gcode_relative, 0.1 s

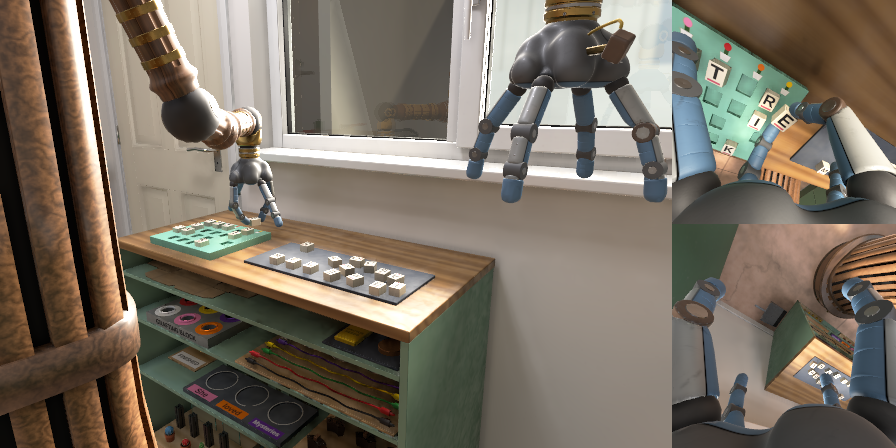R 416 -417 320, 0 0 -100, 0 100 0, 195, tips 0 -110 179, 109 0 179, 0 109 179, -109 0 179. L 554 492 76, 0 -1 -100, 100 -5 0, 28, tips 0 24 179, 136 0 166, 0 -24 179, -136 0 166. Base. Camera -180 -648 419, 66 70 -26, 73 -69 -1

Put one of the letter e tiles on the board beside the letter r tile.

T2 G91 G1 X-3.1 Y19.4 Z-1.8 A0.0 B-0.3 C3.8 S13.4
